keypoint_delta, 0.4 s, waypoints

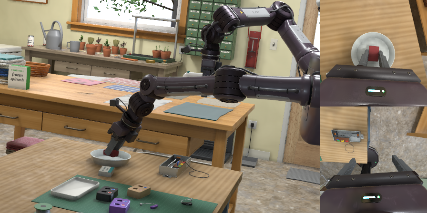R 195 272 1911, 0 100 0, 17 0 98, 110. L -115 487 1771, -41 87 29, 57 0 82, 29. Camera 1420, 2 18 98, 99 -10 0

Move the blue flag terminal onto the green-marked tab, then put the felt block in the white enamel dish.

R500500500500500500500500500 L500521501483500476515499523
